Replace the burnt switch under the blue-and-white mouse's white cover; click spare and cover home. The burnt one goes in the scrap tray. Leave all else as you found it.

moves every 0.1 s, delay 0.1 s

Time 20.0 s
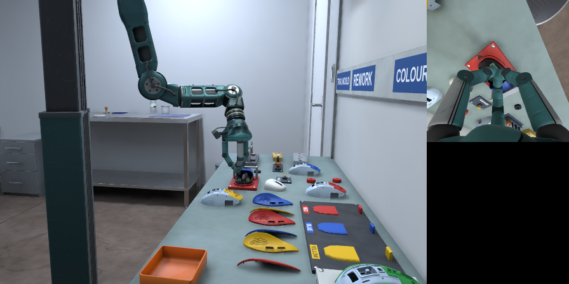C509 R518564532500600500480500598000t500490652i500500648m491505653e450499537

R500494500
R500498500
hold
hold
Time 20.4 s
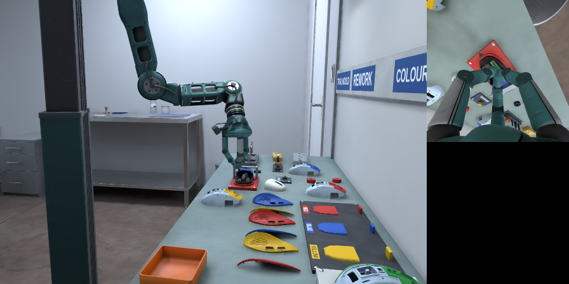C509 R518562532500600500480500598000t500490652i499500648m491505653e449499537

hold
hold
R500492500
R500483500
R500474500
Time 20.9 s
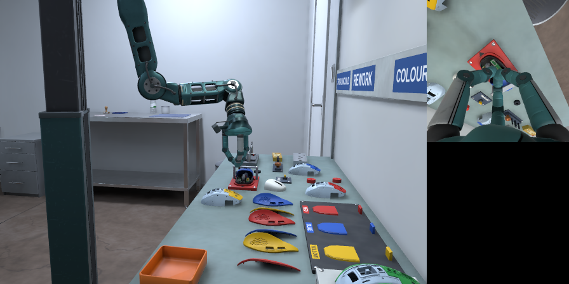C509 R518559532500600500480500598000t500490652i499500648m491505653e449499537

R500466500
R501457500
R500451499500501501500
R498451492
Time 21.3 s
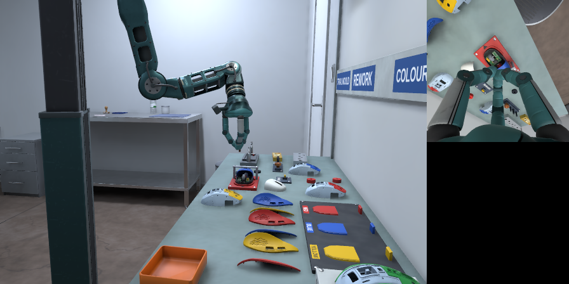C509 R518540532500600500480500598000t500490652i499500648m491505653e451498537

R496457482500502501500
R493474467
R489491454500502500500
R487500448500503500500
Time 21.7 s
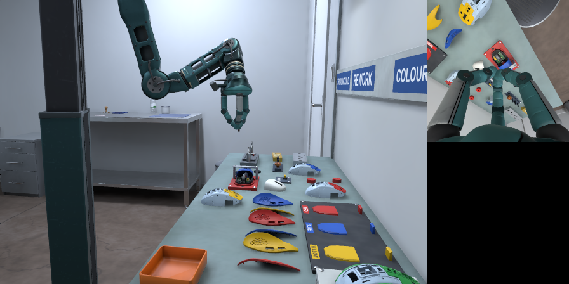C509 R516528521500600500482500598000t500490652i499500648m491505653e453498536

R487501448499503500500
R487501448499502500500
R488501449499502500500
R488501449499502500500
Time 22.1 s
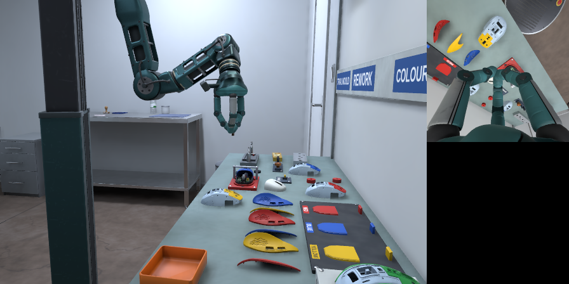C509 R510529499500600501486499599000t500490652i499500648m491505653e450499531

R488500449499502500500
R487500448499503500500
R487501448499503500500
R488501448499502500500
